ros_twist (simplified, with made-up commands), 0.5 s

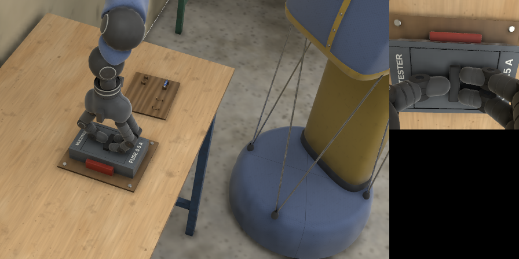R 872 62 46, -3 1 -100, -63 77 3, 10, tips 0 -17 158, 15 16 160, -15 16 160. Base. Camera 1354 1005 1243, -42 -54 -73, -85 52 10

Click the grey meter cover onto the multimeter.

twist: {linear: {x: -0.001, y: -0.001, z: 0.010}, angular: {x: 0.00, y: 0.00, z: 0.00}}
gripper: {position: 0.012}
thumb: {thumb_x: 0.000, thumb_y: -0.010, thumb_z: 0.003}
index: {index_x: 0.000, index_y: 0.012, index_z: 0.003}
middle: {middle_x: 0.000, middle_y: 0.010, middle_z: 0.003}
cmd_vel: {linear: {x: 0.000, y: 0.000}, angular: {z: 0.000}}
